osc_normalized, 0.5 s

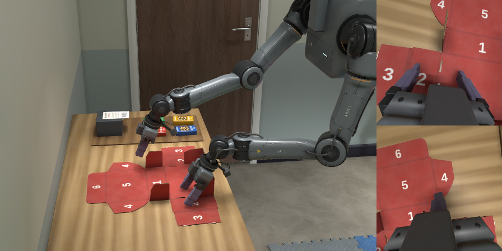R 708 -117 69, 39 0 -92, 0 -100 0, 0. L 557 113 20, 53 0 -85, 1 -100 0, 94. Base. Camera 753 1520 948, -13 -90 -42, -99 14 1

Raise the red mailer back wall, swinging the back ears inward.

[-0.014, -0.007, -0.156, 0.001, -0.012, -0.001, 1.00, 0.000, 0.000, 0.000, 0.000, 0.000, 0.000, -1.00, 0.000, 0.000, 0.000]
